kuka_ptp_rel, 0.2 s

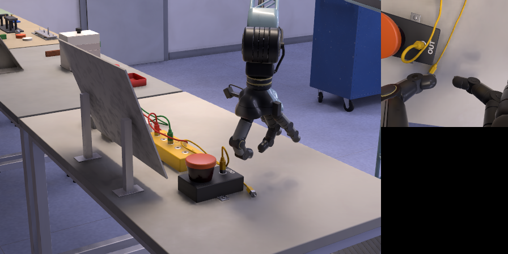R joints -23 85 53 58 114 -67 38, 663 590 95, -1 -9 -100, -81 -58 6, 28, tips 0 -27 158, 30 125 157, 0 25 160, -30 125 157. Torso joints 714. Camera 1031 1958 647, -14 -94 -33, -99 15 0

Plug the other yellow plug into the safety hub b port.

PTP_REL {A1 -0.93, A2 3.16, A3 0.32, A4 -4.08, A5 0.03, A6 1.65, A7 -1.49}
